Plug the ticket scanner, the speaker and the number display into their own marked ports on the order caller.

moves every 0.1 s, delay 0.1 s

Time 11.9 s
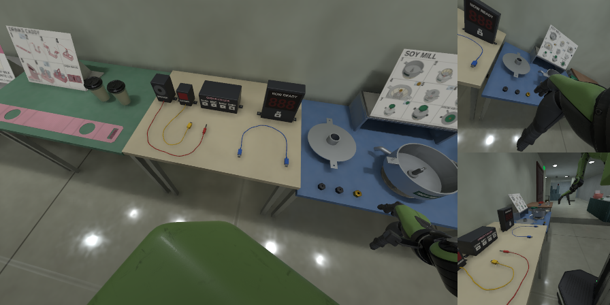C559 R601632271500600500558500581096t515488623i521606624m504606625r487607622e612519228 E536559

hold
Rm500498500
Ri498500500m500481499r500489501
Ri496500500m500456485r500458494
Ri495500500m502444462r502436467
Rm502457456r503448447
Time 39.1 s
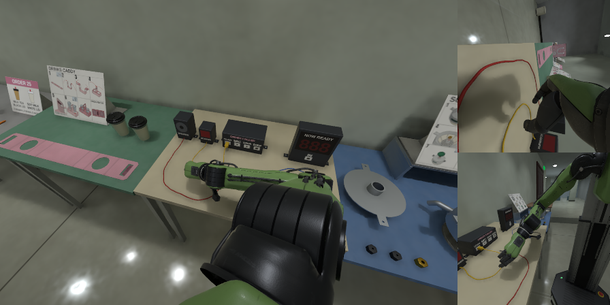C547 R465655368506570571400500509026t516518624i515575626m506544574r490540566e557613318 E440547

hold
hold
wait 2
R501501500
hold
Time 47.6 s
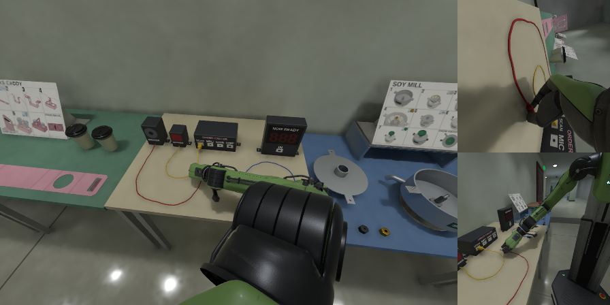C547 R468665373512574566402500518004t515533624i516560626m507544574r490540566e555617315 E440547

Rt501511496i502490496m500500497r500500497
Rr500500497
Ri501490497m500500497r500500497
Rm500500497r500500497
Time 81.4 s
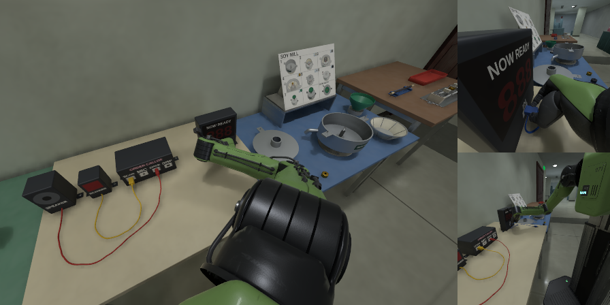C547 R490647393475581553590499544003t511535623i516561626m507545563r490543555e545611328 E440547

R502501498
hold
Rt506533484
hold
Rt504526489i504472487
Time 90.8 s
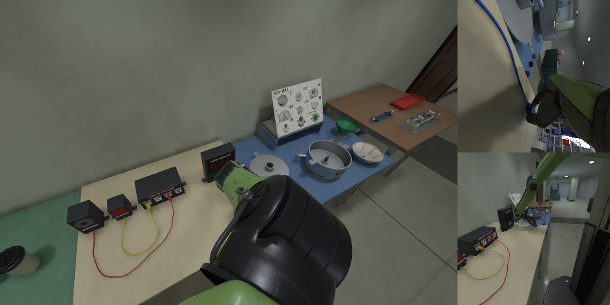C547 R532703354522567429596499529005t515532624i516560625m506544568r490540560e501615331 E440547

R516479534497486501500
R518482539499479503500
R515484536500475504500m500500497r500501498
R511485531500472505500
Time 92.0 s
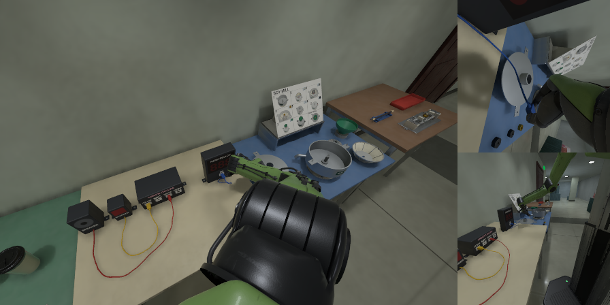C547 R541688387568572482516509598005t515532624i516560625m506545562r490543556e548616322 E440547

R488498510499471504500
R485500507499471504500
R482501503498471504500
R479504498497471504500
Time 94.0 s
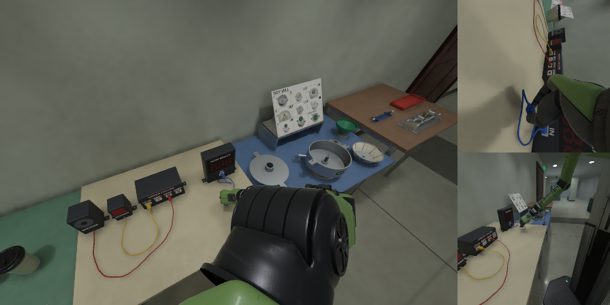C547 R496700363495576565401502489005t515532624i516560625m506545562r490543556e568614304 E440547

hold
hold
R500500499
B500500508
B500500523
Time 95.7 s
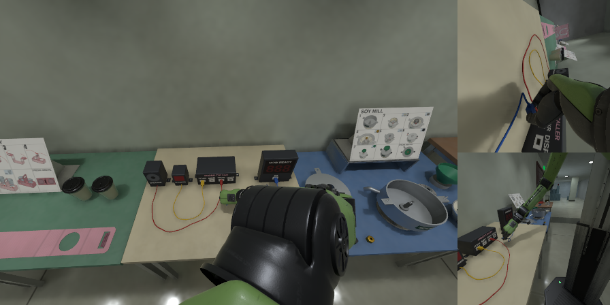C547 R496700363496576565401503490005t515532624i516560625m506545562r490543556e568614304 E440547

hold
hold
hold
R500500502t503515496i502486496
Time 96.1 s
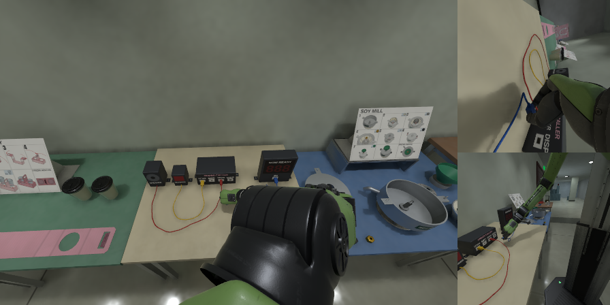C547 R497700363495576565401503490005t515532624i516560625m506545562r490543556e568614304 E440547

R501499504
R501499504
R501499503500501500500
R500500502
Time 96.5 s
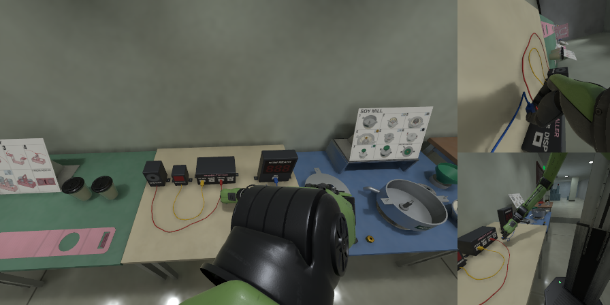C547 R497700365496576565400503490005t516533624i516560626m506545562r490543556e567614305 E440547

hold
hold
hold
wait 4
R503501509502498501500
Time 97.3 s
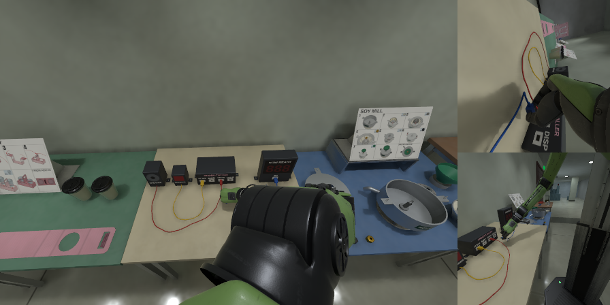C547 R497700365496576565400503490005t516533624i516560626m506545562r490543556e567614305 E440547

R506502520505497502500
R508502528506497502500
R507502530506498502500
R504501524505500501500
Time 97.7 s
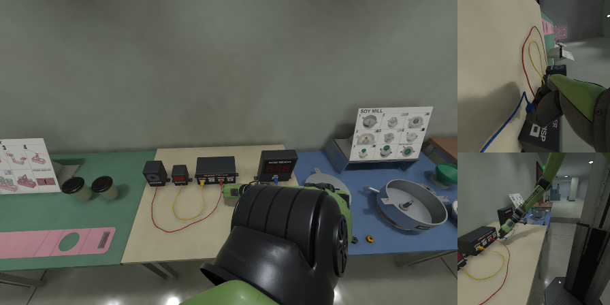C547 R500701376491570571401500487005t516533624i516560626m506545562r490543556e564615308 E440547

R501501514503501501500t500514495i502485494
R500500506
hold
hold
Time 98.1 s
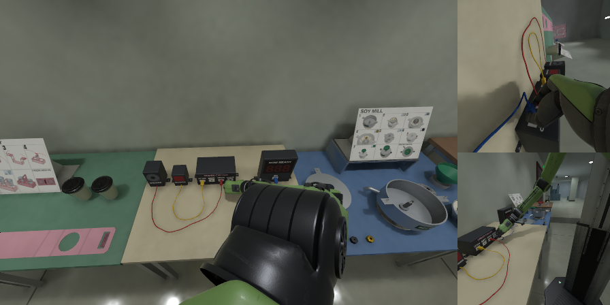C547 R500701379491569572401500488005t515532624i516560625m506545562r490543556e562616309 E440547

hold
R499500502500502500500
R498500503499503501500
R499500504
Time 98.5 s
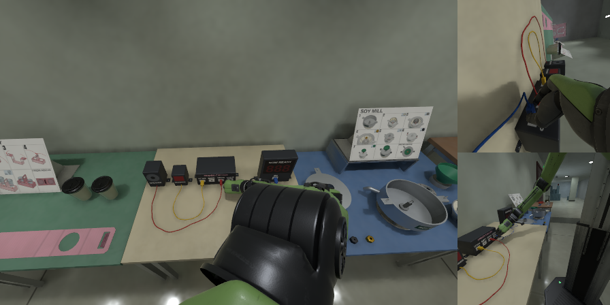C547 R499701380492570571401499490005t515532624i516560625m506545562r490543556e562616309 E440547

R500500503
R500500503
R500500504501501500500
R500500504
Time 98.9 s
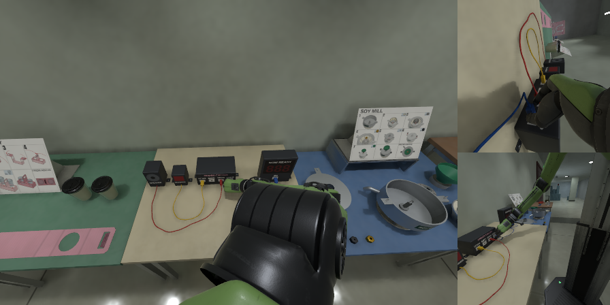C547 R500701381493569572400499491005t515532624i516560625m506545562r490543556e561617310 E440547

R500499503
hold
hold
R500500502
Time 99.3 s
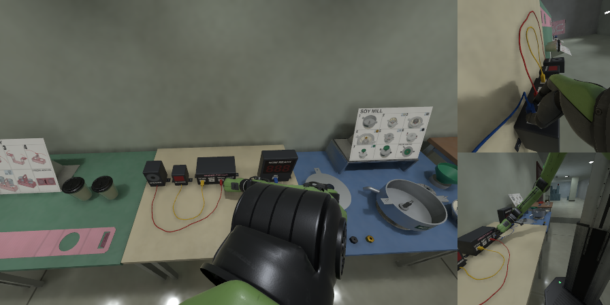C547 R500701382493569572400499491005t516532624i516560625m506545562r490543556e561617310 E440547

hold
Rt502518494i503482494m500500501
R501500504502498500500t503529487i505472487m500500502r500500501
R501500506504497500500t504536483i507466482m500500501
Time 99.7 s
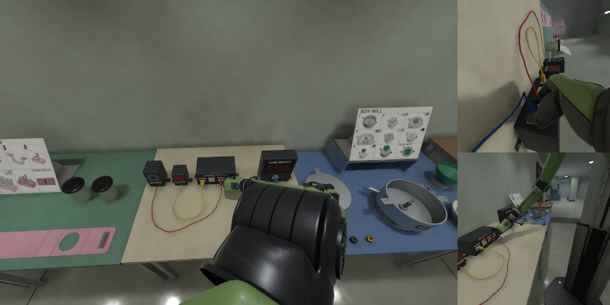C547 R500701382492569572400499490004t516533624i516560625m506545563r490543556e560617310 E440547

R501500507504497499500i507465481
R501500506503498499500t503535483r500500499
R501500507503499500500
R501500509503499500500m500500499
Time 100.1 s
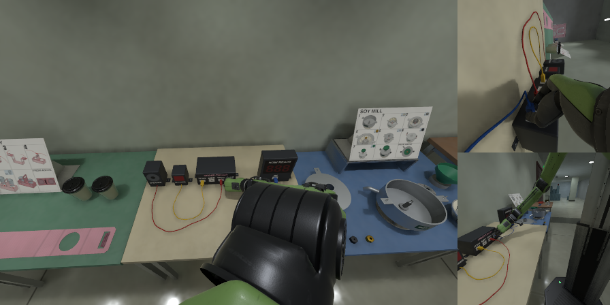C547 R500701384490565575401500487003t517534624i516560626m506545563r490543556e559618311 E440547

R502500510503499500500
R502500511504498500500
R502501510504498499500
R503500510504498499500
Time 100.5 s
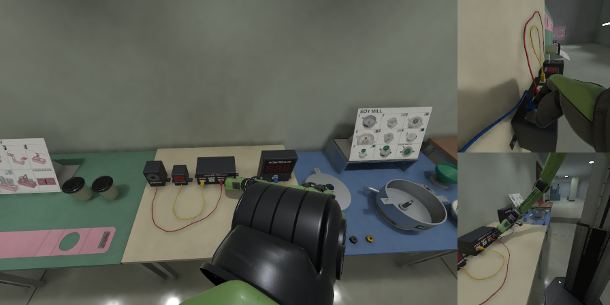C547 R500701386488562578401500484003t518535623i516560626m507545562r490543556e558618312 E440547

R502501511502500499500
R501501511i507463480
hold
hold
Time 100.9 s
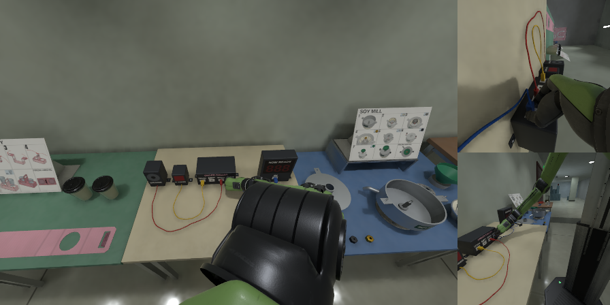C547 R500701387488561578401501484003t519535623i516561626m507545562r490543556e557619312 E440547

R500500505497503500500
R499499501494505500500
R498500499493505500500
R499500497495505501500
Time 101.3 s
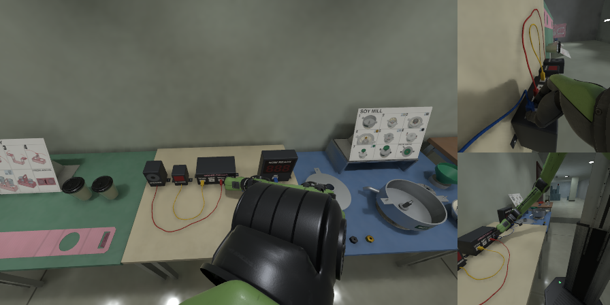C547 R500701384492566574401500489003t518534624i516560626m507545562r490543556e559617310 E440547

R499499497497503501500
hold
Rt504534483
hold
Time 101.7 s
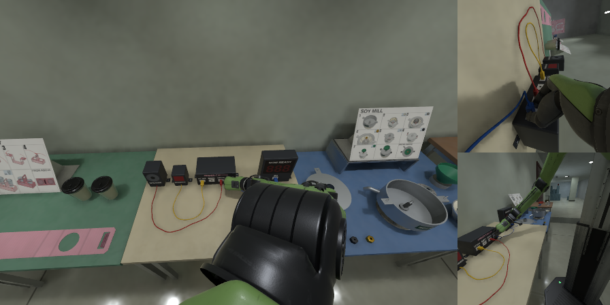C547 R500701384493568573400499491003t517534624i516560626m507545562r490543556e560617310 E440547

R499500498t503527488i505472487
R498500499t501510497i502490497
R499500500t500499500i500501500
Rt500498500i499502500
R500499499t500497500i499503500
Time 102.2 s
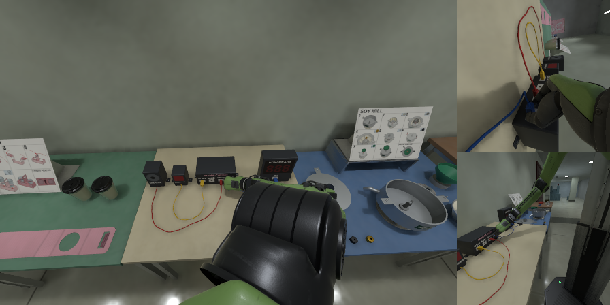C547 R500701385493568573400499492007t517531624i515563626m507545562r490543556e559617311 E440547

R502491493498497500500t500497500i500504500
R506482486495494500500t499488500i500511500m500499505r500498504
R514476479490491503500t499481500i500518499m500499504r500499505
R520473477484489507500t499480500i500519499m500499509r500500507
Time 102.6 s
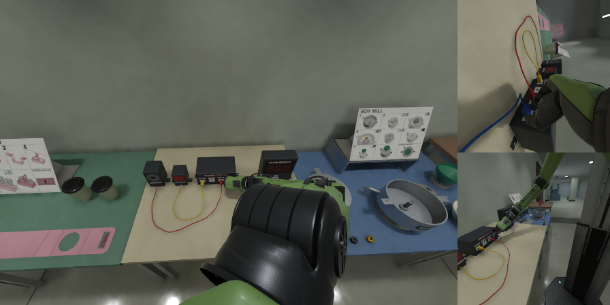C547 R502695379487573567401496485022t516521624i515573626m507544566r490541559e567608314 E440547

R523474478479489509500m500499507r500499506
R523475481477490508500i500506500m500500506r500499505
R522476481476491506500m500500503
R520476481475491504500
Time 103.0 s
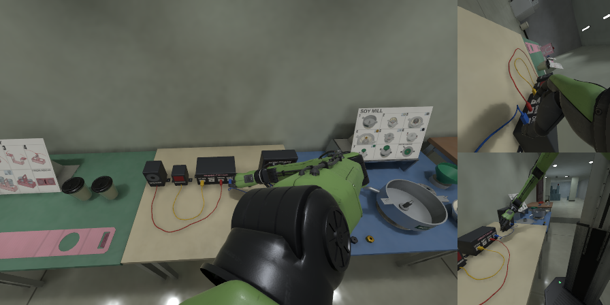C547 R512684368469589534406478474042t516508624i515586625m507543573r490541565e572591323 E440547

R519475480475492502500
R518476480476492500500r500499501
R514480484480494499500
R509486489486496498500
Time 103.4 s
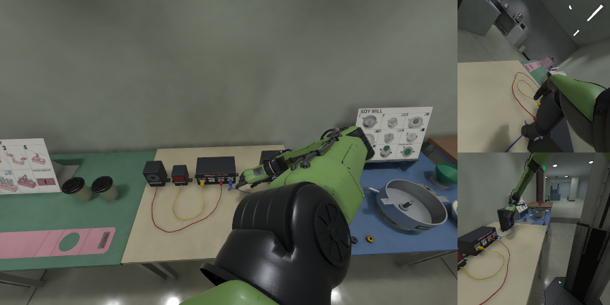C547 R518676360468595503408470474042t516508624i515586625m507543574r490540566e570579331 E440547

R504493494492498499500
R501497497
hold
hold
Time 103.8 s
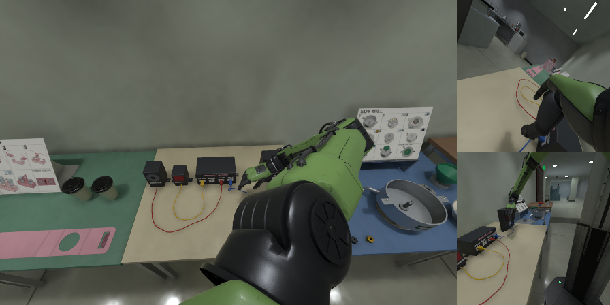C547 R519675359468595498409469474042t516508624i515586625m507543574r490540566e570578332 E440547

hold
hold
hold
R500500500
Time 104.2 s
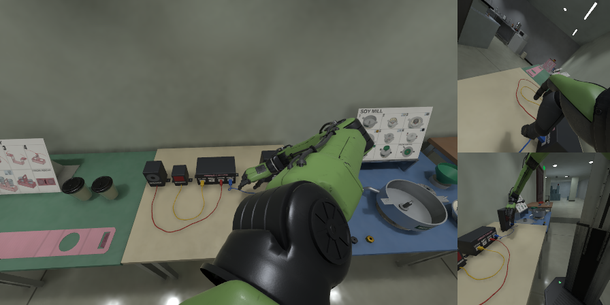C547 R519675359468595498409469474042t516508624i515586625m507543574r490540566e570578332 E440547

hold
hold
hold
hold
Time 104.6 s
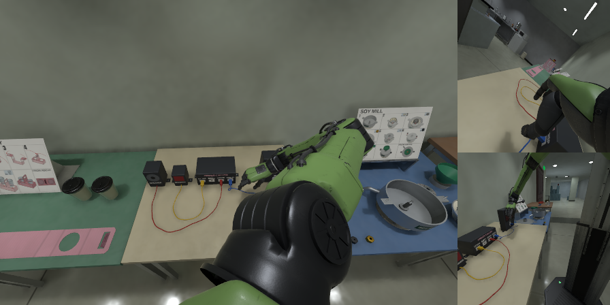C547 R519675359468595498409469474042t516508624i515586625m507543574r490540566e570578332 E440547

done
